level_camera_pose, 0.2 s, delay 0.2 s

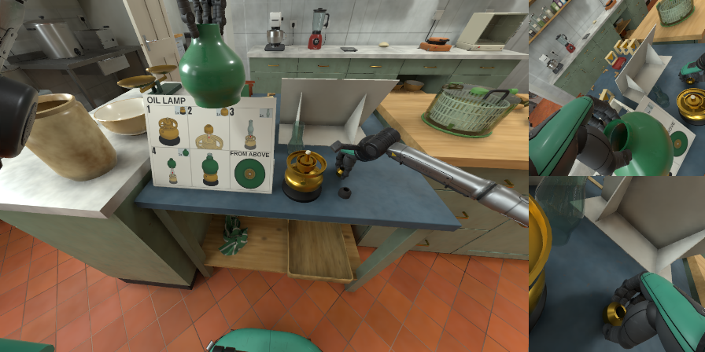R 282 445 485, 0 100 1, 4 -1 100, 35, tips 15 20 125, 21 69 126, 4 71 126, -12 66 122, -28 68 109. L -112 28 440, 1 100 0, -53 0 -85, 47, tips 16 -17 124, 21 -79 125, 4 -80 125, -12 -72 122, -27 -75 109. Base. Head 5 37. Camera 460, -1 69 72, 100 1 0
R570611371500600501504499600035t500500500i500500500m500500500r500500500l500500500 L472507360501600500447500415047t500500500i500500500m500500500r500500500l500500500 B500500500 E500500

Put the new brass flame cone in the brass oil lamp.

R570606371500600501504499600016t500515497i500493498m500495498r500498500 L472507360501600500447501415032t501460486i499525495m502517495r501502500
